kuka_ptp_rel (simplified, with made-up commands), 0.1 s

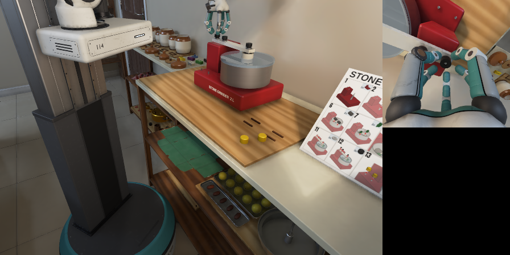R joints -73 45 74 0 60 -48, 251 627 1123, 0 0 -100, -52 85 0, 42, tips 0 -29 147, 28 -9 146, 17 23 146, -16 24 147, -27 -8 146. Torso joints 854. Base. Camera 755 -560 1347, -41 75 -53, 88 48 0

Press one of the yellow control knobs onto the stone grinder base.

PTP_REL {A1 -0.30, A2 -2.88, A3 3.19, A4 -0.01, A5 -0.46, A6 1.66}
GRIP(41.9)
